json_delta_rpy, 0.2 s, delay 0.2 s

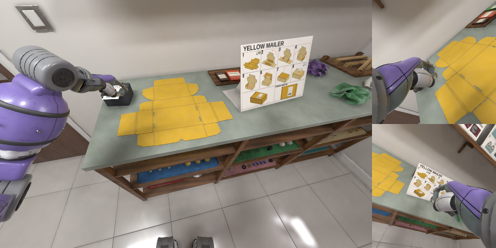R 396 -427 1247, 0 0 -100, 100 0 0, 0, tips 33 78 94, 29 110 121, 5 40 64, -10 38 59. L 532 259 1010, 10 -3 -99, -99 0 -10, 0, tips 32 -78 94, 29 -110 121, 6 -40 64, -10 -38 59. Base. Head 0 50. Camera 161 0 1316, 64 0 -77, 0 -100 0

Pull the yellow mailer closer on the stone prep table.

{"left": {"position": {"x": -0.2, "y": 0.5, "z": -0.2}}}
